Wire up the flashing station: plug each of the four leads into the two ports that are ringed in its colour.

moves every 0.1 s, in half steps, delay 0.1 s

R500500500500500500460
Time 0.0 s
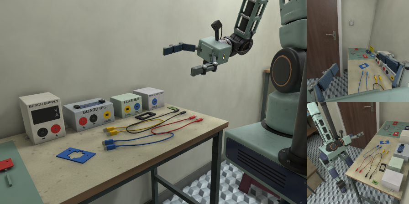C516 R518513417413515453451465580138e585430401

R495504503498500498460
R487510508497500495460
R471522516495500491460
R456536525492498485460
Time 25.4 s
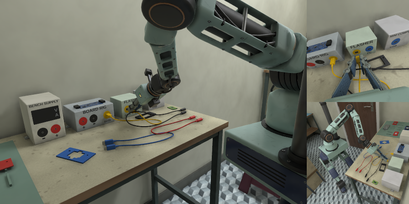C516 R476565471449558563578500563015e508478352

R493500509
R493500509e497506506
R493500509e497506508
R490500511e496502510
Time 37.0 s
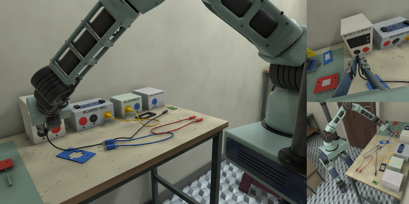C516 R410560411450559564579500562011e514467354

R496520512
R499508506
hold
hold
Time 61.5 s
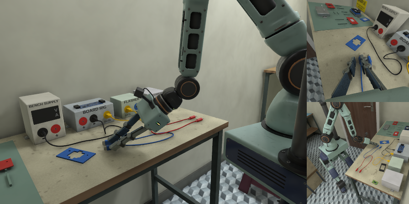C516 R467573405421561502471459586018e538444397

R500500500
hold
hold
hold
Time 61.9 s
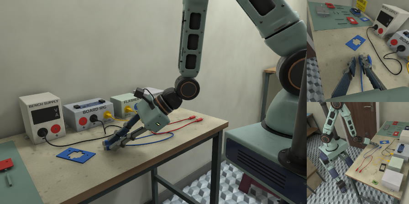C516 R467573405421561502471459586018e538444398

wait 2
R500502500
hold
R499502506
R496502512
R496504516
R496506514
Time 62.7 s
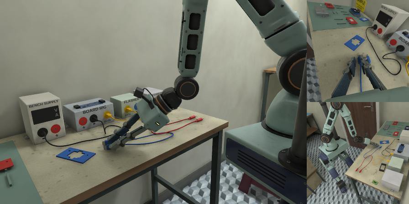C516 R467573407421561502471459586018e538444398

R497508508
hold
R500504500
hold
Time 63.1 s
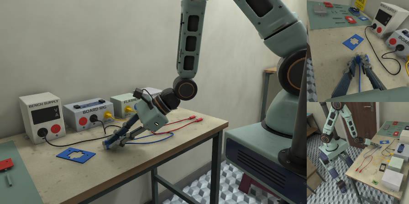C516 R466574408421561502471459586018e537445400

hold
R498502502484500496496
R498504502471500491500
R497506504467500489497e535502560
R497506504467500489497e550510585
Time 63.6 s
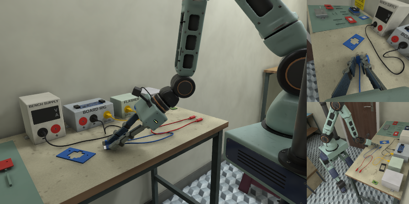C516 R466574409423563496470469590017e540445404

R497508504471500489500e562524607
R497504504477500492500e577538619
R497504504479500493500e581552618
R497498506482502497500e570552594
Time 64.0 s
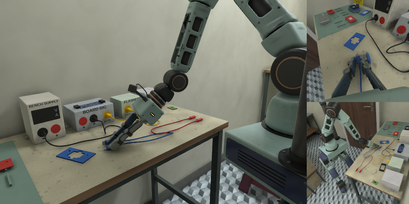C516 R466576409428567482468491594016e554450426

R497496506
hold
hold
hold
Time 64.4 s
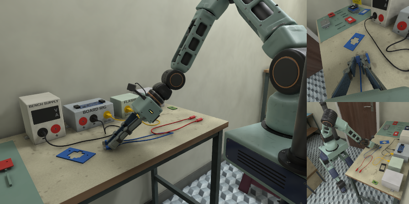C516 R466576410429567477469499595016e563456437

R500498500
hold
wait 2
R500502500
R500506500
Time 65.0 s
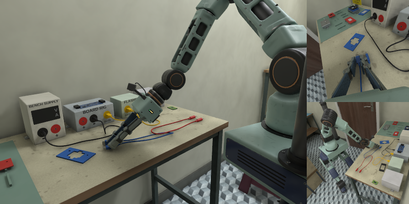C516 R466575410429567477469499595016e563456437

R500510500e500512512
R500512500e500514514
R500500500e499496496
hold
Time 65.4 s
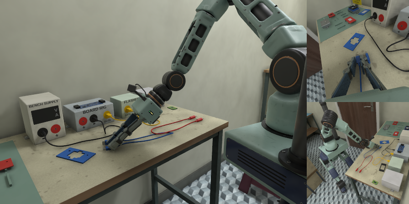C516 R466576410429566477469499595016e563458439

hold
hold
hold
hold
R500500500500500500492
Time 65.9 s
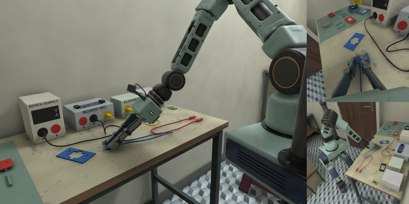C516 R466576410429567477469499595016e562457438

R500500500500500500492
R500500500500500500492
hold
R500496502
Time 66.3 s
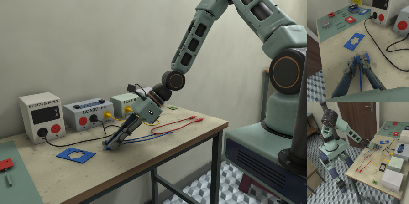C516 R466576410429567477469499595015e562457438

R503488505
R507474509500502500500
R511454520500508500500
R515436531500516500500e567468484
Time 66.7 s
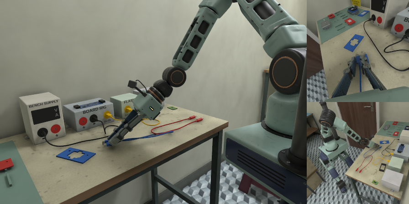C516 R467572412429567478470499595015e566456438

R523424544500524500500e579460474
R530426553500528502500e581458464
R536432566500530502500e583464462
R541446575500530502500e578474466
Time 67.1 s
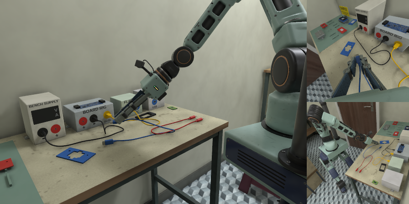C516 R472557422426567492489499599015e582447431

R546460584500530500500e570482468
R549472587500532500500e557486470
R551482589500532500500
R551490589500530502500
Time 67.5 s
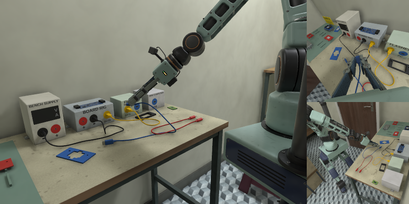C516 R483548439426567509512499599015e597442424

R552494593502532500500e529494482
R552496593502532500500e519492481
R553496589500532500500
R551496589500530500500
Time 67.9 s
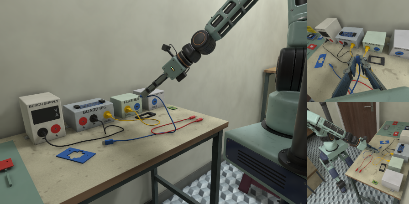C516 R494547459429566526534499594015e604441420

R553496589500530498500
R553498589500532498500
R549504591500532500500
R543518588500532500500
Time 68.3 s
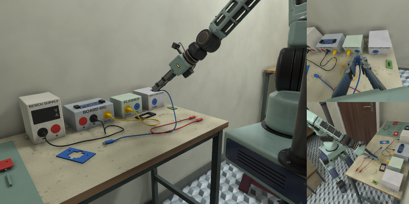C516 R506546478437566541555499584015e604439417

R527546575500532498500
R509566560500532498500
R493576543500528498500
R487570528500522498500e429532552
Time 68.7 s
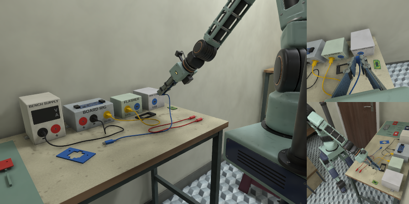C516 R511556494448566555572500569015e595442424

R487552516500512498500e452526537
R489532508
R495512503
R498504500
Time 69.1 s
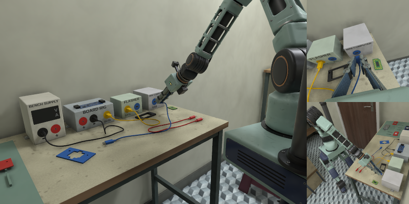C516 R508566498453566559577499563015e585448432

hold
hold
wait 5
R497502504502502500500
R495504505
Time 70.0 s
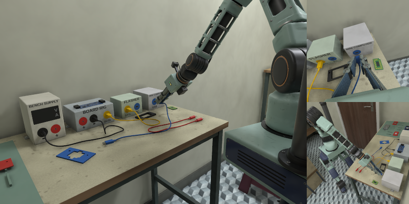C516 R508566498453566558577499564015e585448433

R493502507
R493500509
R492500511
R493500509
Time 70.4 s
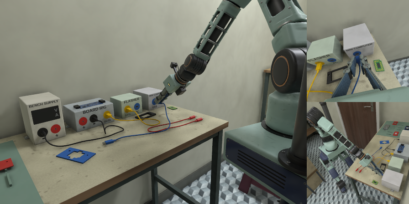C516 R507566499453565559578499563015e584449434

R493500509
R490500511
R488498514
R485498518
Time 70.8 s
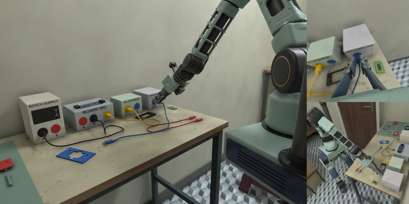C516 R506566500453566559578499563015e583449434

R483496520
R483496520
R485494518
R487492516
